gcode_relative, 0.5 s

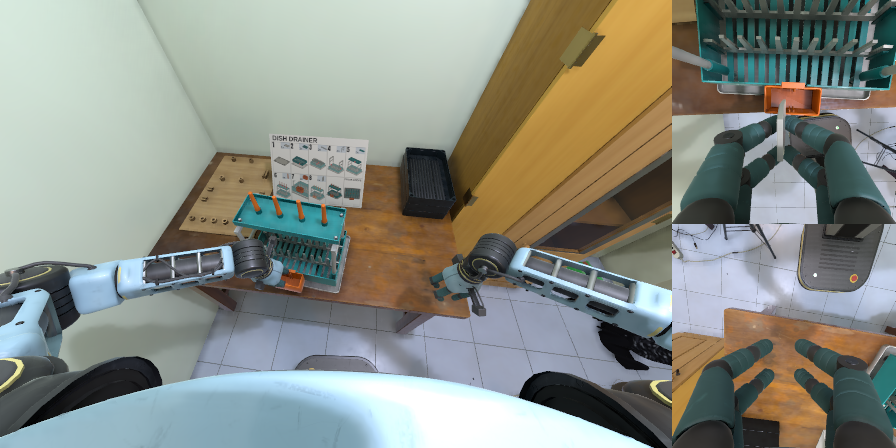R 334 -299 209, 0 0 -100, -9 100 0, 22, tips 19 -19 131, 19 19 131, -19 19 131, -19 -19 131. L 371 195 175, 19 1 -98, -15 -99 -4, 0, tips 19 5 129, 19 -7 130, -19 -4 130, -19 4 129. Base. Camera 125 1 829, 57 2 -82, 3 -100 0

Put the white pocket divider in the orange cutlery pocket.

T1 G91 G1 X0.0 Y-0.4 Z-0.1 A0.0 B0.0 C0.0 S21.9
T2 G91 G1 X12.1 Y-5.0 Z-37.9 A-0.3 B0.0 C-0.7 S0.0
